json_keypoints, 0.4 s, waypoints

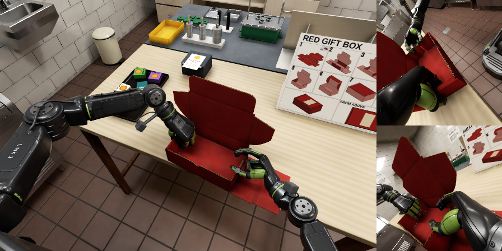R 517 -118 921, -5 96 -28, 99 8 10, 37, tips 23 25 124, 24 77 126, 9 77 126, -10 40 65, -21 39 58. L 537 92 881, 7 10 -99, 9 99 10, 17, tips 15 -22 125, 21 -53 125, 4 -55 125, -12 -53 122, -27 -50 109. Base. Camera 143 -159 1549, 56 31 -77, 42 -91 -5
{"right": {"points": [522.7, -233.2, 954.6, 489.0, -120.3, 918.2, 545.7, -116.0, 923.8], "thumb": [23.1, 24.9, 123.9], "index": [23.8, 77.0, 125.6], "middle": [9.0, 77.2, 125.6], "ring": [-9.8, 40.2, 64.6], "little": [-21.4, 39.3, 58.3]}, "left": {"points": [528.1, 80.1, 999.8, 538.8, 110.0, 882.6, 535.4, 73.1, 878.8], "thumb": [14.7, -22.2, 124.6], "index": [21.3, -53.5, 125.3], "middle": [4.1, -55.3, 125.4], "ring": [-11.9, -53.1, 121.7], "little": [-27.5, -50.3, 109.0]}, "base": [0.0, 0.0, 0.000]}

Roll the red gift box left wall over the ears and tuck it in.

{"right": {"points": [520.9, -232.5, 943.2, 482.8, -119.8, 907.3, 547.0, -114.9, 912.6], "thumb": [14.8, 18.3, 124.4], "index": [23.8, 76.4, 125.6], "middle": [6.7, 77.0, 125.8], "ring": [-9.9, 40.3, 64.1], "little": [-20.5, 39.1, 57.5]}, "left": {"points": [529.0, 82.8, 999.8, 538.8, 104.1, 881.7, 536.9, 84.3, 879.7], "thumb": [16.8, -41.3, 119.6], "index": [20.3, -42.6, 121.3], "middle": [4.1, -50.3, 123.4], "ring": [-11.8, -50.1, 120.7], "little": [-27.4, -50.3, 109.0]}}
